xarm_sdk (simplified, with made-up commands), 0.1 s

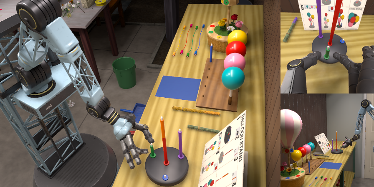R 697 46 899, 79 12 -61, 17 -98 3, 37, tips 0 -31 175, 30 112 167, 0 29 178, -30 113 167. Base. Camera 1225 -536 1890, -50 56 -66, 81 58 -12
arm.set_servo_cartesian([697.1, 45.6, 899.4, 176.9, -52.5, 12.4])
arm.set_gripper_position(205)
arm.move_thumb(0.0, -31.1, 175.1)
arm.move_index(30.3, 112.3, 166.8)
arm.move_middle(0.0, 28.9, 177.7)
arm.move_ring(-30.3, 112.9, 166.6)
base.move(0.0, 0.0, 0.0)

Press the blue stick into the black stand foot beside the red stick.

arm.set_servo_cartesian([675.7, 58.9, 918.8, 177.0, -52.3, 12.4])
arm.set_gripper_position(289)
arm.move_thumb(0.0, -38.7, 175.8)
arm.move_index(30.3, 123.4, 157.8)
arm.move_middle(0.0, 35.6, 177.7)
arm.move_ring(-30.3, 123.3, 158.2)
base.move(0.2, 0.0, 0.0)
